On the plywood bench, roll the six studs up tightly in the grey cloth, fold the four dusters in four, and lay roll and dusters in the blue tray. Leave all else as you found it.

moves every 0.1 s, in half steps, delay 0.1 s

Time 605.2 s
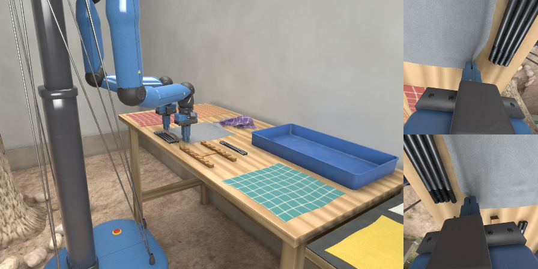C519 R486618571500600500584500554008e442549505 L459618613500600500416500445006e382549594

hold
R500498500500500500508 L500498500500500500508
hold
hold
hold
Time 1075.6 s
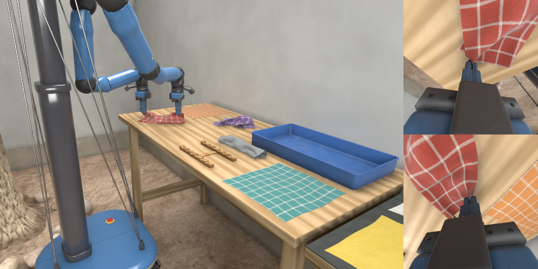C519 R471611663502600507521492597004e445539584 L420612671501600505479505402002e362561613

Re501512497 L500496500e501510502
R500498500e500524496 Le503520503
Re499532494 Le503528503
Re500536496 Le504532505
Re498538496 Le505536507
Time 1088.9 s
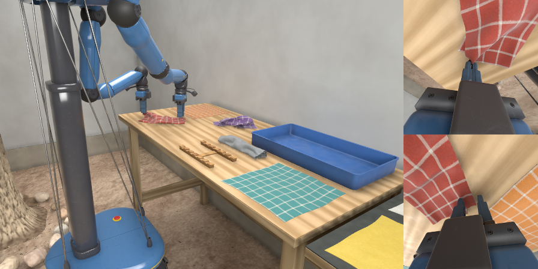C519 R473617673499600495522506597030e453540601 L420611671501600505478505402002e365572613

R500506500
R500508500
R500508500
hold
hold
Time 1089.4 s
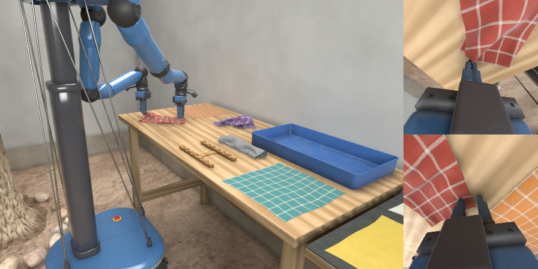C519 R473619673499600495522506597030e453538602 L420611671501600505478505402002e365572613

hold
R499500498498500501495
R499500494498500501490
R499500494500500500500
R499500494502500499486
R498500495
R498502495500500500494
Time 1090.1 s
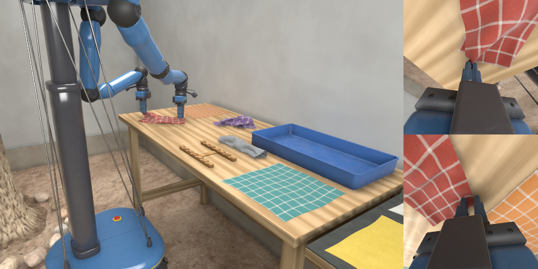C519 R473619672499600494522506597017e453540600 L420611671501600505478505402002e365572613

R498500496
R500500496498500501495
R499502494500500500495
R499502492
R497502493500500500495
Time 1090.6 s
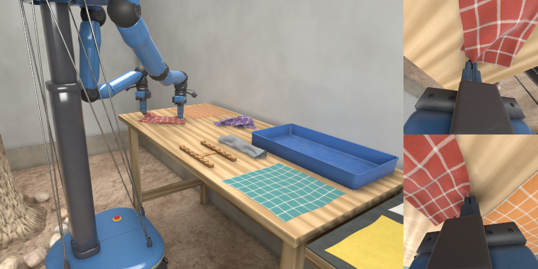C519 R473619670499600494522506597002e453542599 L420611671501600505478505402002e365572613

R498502496
hold
hold
R499498498502500499500
R499494498504500500500
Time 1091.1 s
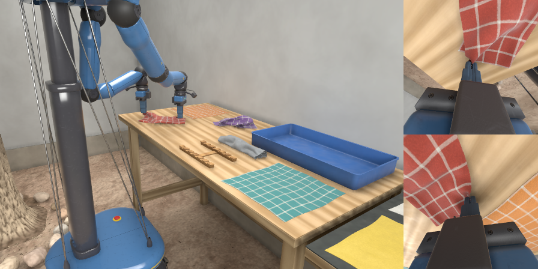C519 R473619670499600495522506597001e452543598 L420611671501600505478505402002e365572613

R500488500506500499500
R501484502508500499500
R500484500508500499500
R500482500508500499500
R500482500507500497500
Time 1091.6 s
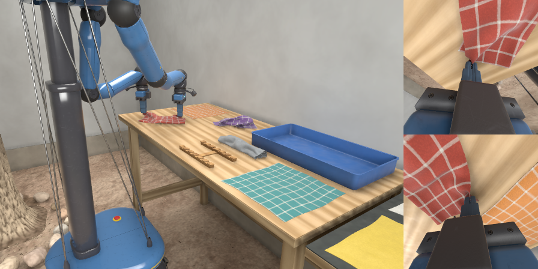C519 R473615670499600501522499598001e451549593 L420611671501600505478505402002e365572613

R500484500507500497500
R500488500508500499500
R500490500
R500494500502500499500
hold
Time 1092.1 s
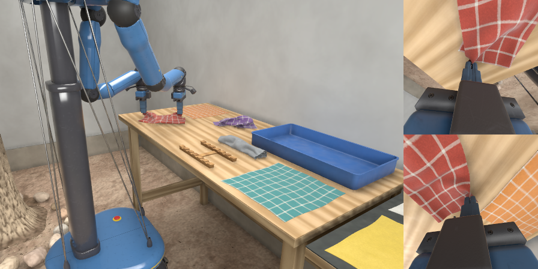C519 R473612670501600507522493597001e450553588 L420611671501600505478505402002e365572613

hold
hold
R500492500e500494500 L500492500e500494500
R500480500e499482498 L500480500e500482500
R500468500e499470498 L500470500e499468498
R499460498e499462498 L499460498e500462500
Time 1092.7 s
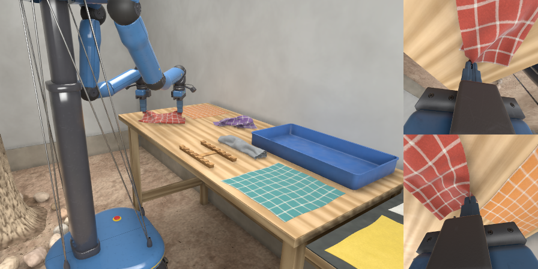C519 R473609670501600508522492597001e450551588 L420608671501600505478505402002e365570613

R499450498e500460500 L499450498e501460502
R500450500e500460500 L500450500e501460502
R500458500e500460500 L500456500e501460502
R500462500e500460500 L500460500e500460500
R500460500e500460500 L500460500e500460500
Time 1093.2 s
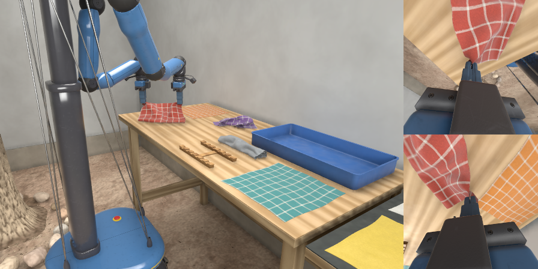C519 R473596670501600508522492597001e450540588 L420596671501600505478505402002e365559613

R500458500e500460500 L500460500e500460500
R500458500e500460500 L500460500e500460500
R500460500e500460500 L500460500e500460500
R500462500e499460498 L500460500e500460500
R500460500e499460498 L500460500e500460500
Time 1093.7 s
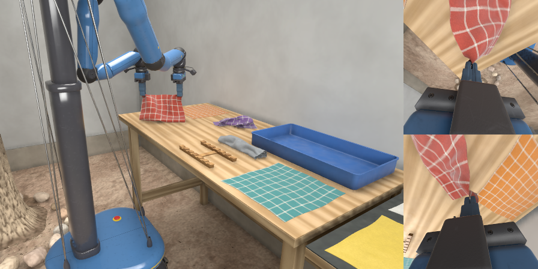C519 R473585670501600508522492597001e450529588 L420585671501600505478505402002e365548613

R499460498e499460498 L500460500e499460498
R499460498e499460498 L500460500e499460498
R500462500e500460500 L499462498e499460498
R500468500e500460500 L499468498e497460497
R500478500e500468500 L500480500e497466497
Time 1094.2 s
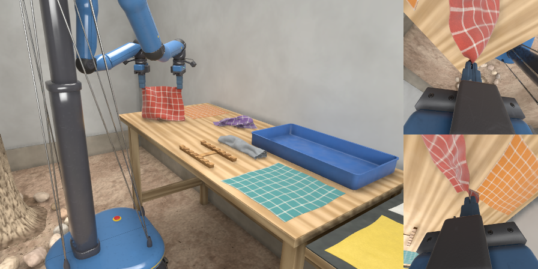C519 R473574670501600508522492597001e450518588 L420574671501600505478505402002e365537613

L500492500
hold
hold
hold
hold
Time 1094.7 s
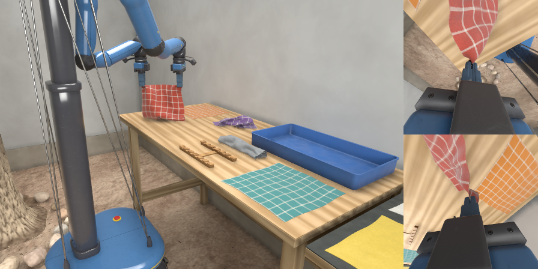C519 R473572670501600507522492597001e450513588 L420572671501600505478505402002e365533613

hold
R505494496502500499500 L504494498502500499500
R509490492504500500500 L509492496504500498500
R516488486506500499500 L513490494505500498500
R520486485507500497500 L516488493508500499500
R522482481507502497500 L519484489510502498500
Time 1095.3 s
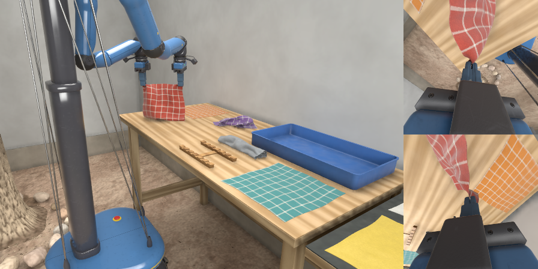C519 R475571668502599510522490597001e450515586 L421571671502600507479508403002e364533613

R524482481508502499500 L521484489509502496500
R528480479510500498500 L522482490509502496500
R529478476512500497500 L525482491510502498500
R531476476512502497500 L528480490512500497500
R533474475512502497500 L529478487514500496500
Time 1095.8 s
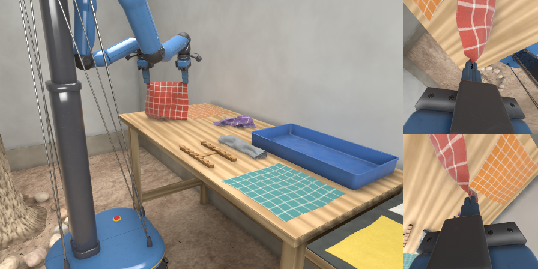C519 R482565662504598519522480595001e451521577 L427567668505598517477517404002e362532614

R533474475512502497500 L529478487514502496500
R534474474512502497500 L529480487512502497500
R534474474512502497500 L529478487512502497500
R534474474512502497500 L529478487514502496500
R534474474512502497500 L529478487514502496500
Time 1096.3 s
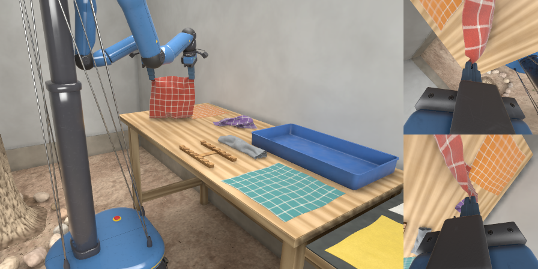C519 R491558655508595530523469592001e452525569 L436561665508595529477530407002e362533618

R533476475512500497500 L529480487512502497500
R532476477512500497500 L527480488512500497500
R531478476512502497500 L526480489511500495500
R528478479512502497500 L524482490511502495500
R526480480509502496500 L522484490510502498500
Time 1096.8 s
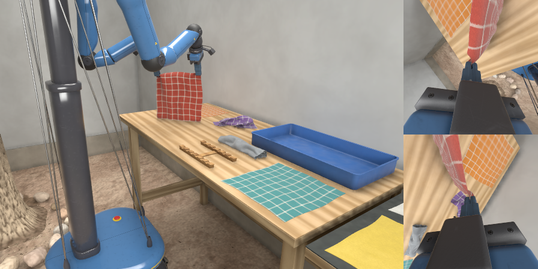C519 R500552648510591541523458588001e453527562 L443555661511591540477542412002e365533621

R522482481507502497500 L518486492508502499500
R520484485508500499500 L516488493508500499500
R517488488506500499500 L513490494506500499500
R514490492504500498500 L509492496504500500500
R508494494 L504496498502500499500
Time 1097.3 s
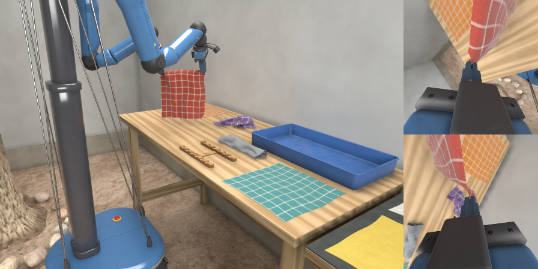C519 R506547644512587548523451584001e454528558 L449552659513587547477549416002e369534623

hold
L498500501
hold
hold
hold
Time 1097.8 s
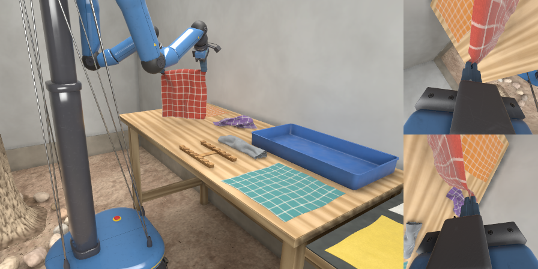C519 R507546643513587548523450583001e454528558 L450551659514587548477550416002e369534623

hold
hold
hold
hold
hold
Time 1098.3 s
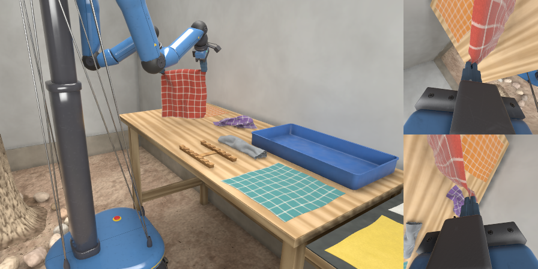C519 R507546643513587548523450583001e454528558 L450551659514587548477550416002e369534623

hold
hold
hold
hold
hold
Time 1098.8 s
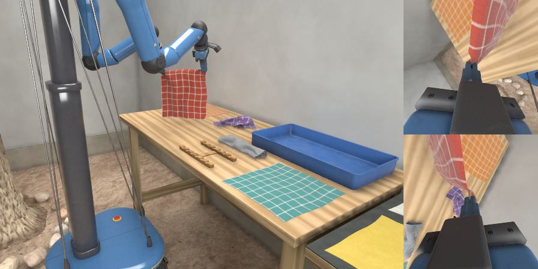C519 R507546643513587548523450583001e454528558 L450551659514587548477550416002e369534623

hold
hold
hold
hold
hold
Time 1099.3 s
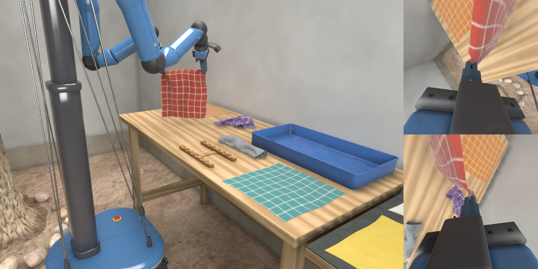C519 R507546643513587548523450584001e454528558 L450551659514587548477550416002e369534623

hold
R502504499 L496502502
R501508497 L496506500
R500512496 L497508497
R500514496 L496508495
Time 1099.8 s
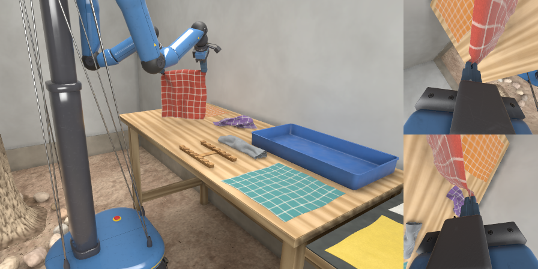C519 R507547643513587548523450584001e454528558 L449552659514587548477550416002e369534623

R499516494 L494510496
R499516494 L494510496
R499516494 L495512493
R499516492 L495512493
R500516491 L494510492
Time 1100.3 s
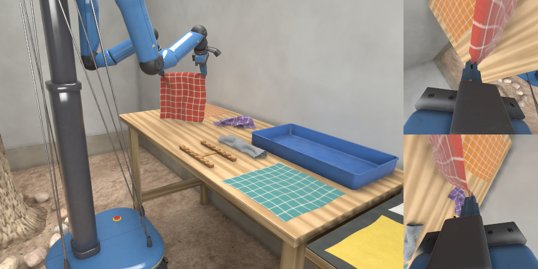C519 R507551642513587548523450584001e452529555 L449554657514587548477550416002e367534623

R500512491 L494508492
R498508490 L494508492
R498506490 L494508492
R500506489 L493506490
R499506487 L493506488
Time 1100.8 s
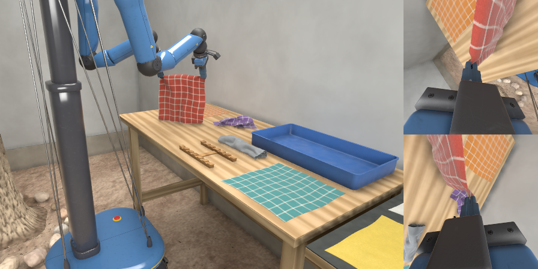C519 R506555639513587548523450584001e450530553 L448556655514587548478550416002e365533623

R498506486 L493506488
R497504484 L492506486
R497504484 L491506484
R497506484 L491506484
R497506484 L493508484
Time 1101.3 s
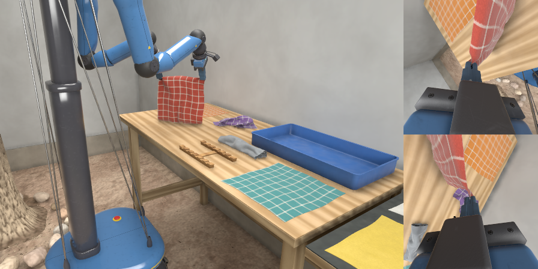C519 R505556635513587548523450584001e448531550 L447558651514587548478550416002e363533624

R497506484 L491510484
R497508484 L491510484
R496510482 L491510484
R497512479500502500500 L492514482
R497514477 L491516480
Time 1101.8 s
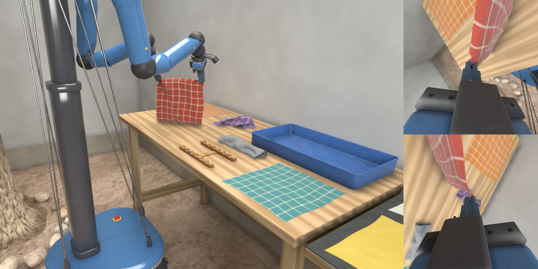C519 R504558631513587549523450583001e445532546 L446560647514587548478550416002e361533625

R495516478 L490518478
R494518476497500499500 L490518478498500501500
R494518476 L490520478
R494520476 L490522476497500503500
R496524476498500501500 L490524476
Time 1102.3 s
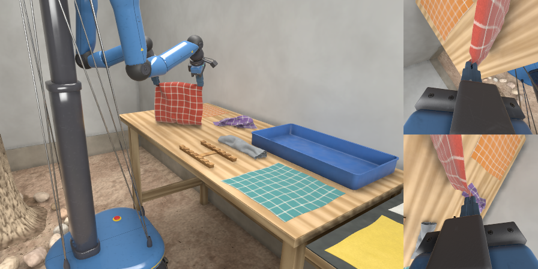C519 R502563625513587548523451584001e442533541 L444565640514587548477550416002e360532627

R495524474 L490524476498500501500
R493524475498500501500 L489524474496500502500
R493524475497502499500 L489526474
R494524472496502500500 L490526476496500502500
R495524474 L491526475
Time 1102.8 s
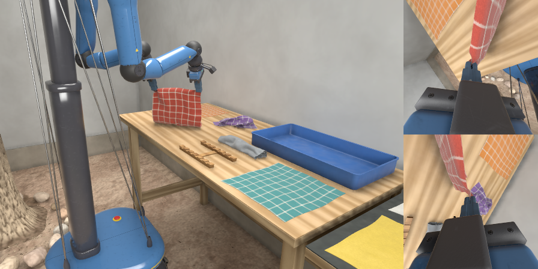C519 R500569618512588546524452585001e437534536 L442571634513588546477548415002e359532629

R494526476498500501500 L491526475
R494526476497500499500 L490524476496500502500
R494524476497500499500 L490524476
R494522476498500501500 L490524478496500502500
R495522478498500501500 L491524480
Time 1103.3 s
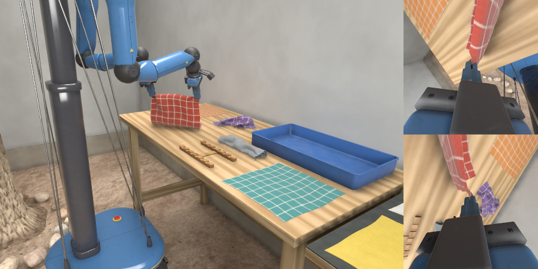C519 R498576611512589544524454586001e433534532 L440578627513589544476546414002e359532631

R495522478496500500500 L491524480497500503500
R496520480 L491522480
R496518482 L492520482
R497518484498500501500 L494518485496498502500
R497516484 L494516485
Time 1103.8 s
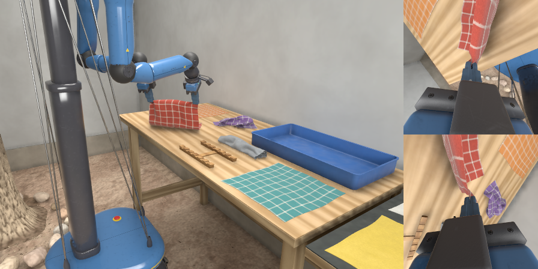C519 R497582606511590543524456587001e429534529 L439584621512590542476544414002e360532632

R499514487 L494514487498500501500
R498512490497500499500 L494512492
R499506494 L496508495
hold
hold
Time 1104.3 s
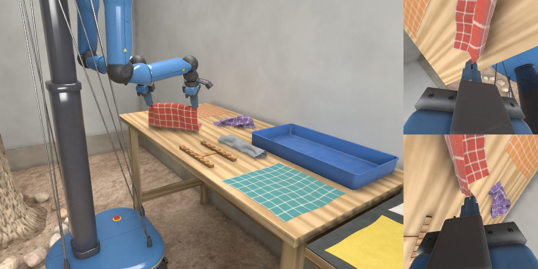C519 R496585603510591541524457587001e428534528 L438587618512590541476543413002e360532632

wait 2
L496500502
R500502504 L496502506498500501500
R500506511498502501500 L496506511496500502500
R501508517 L496510515
R501510522496500500500 L495512519496500502500
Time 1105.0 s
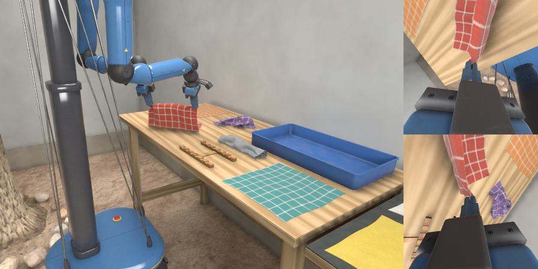C519 R496586604510591540525458587001e429534529 L438588620512591540476541412002e359532632

R500512524494500501500 L495514524495500502500
R500514526494500501500 L496516526495500502500
R501514528496500500500 L496518526495500504500
R501516528496500500500 L496518526495500502500
R502516525495500502500 L498516525495500502500
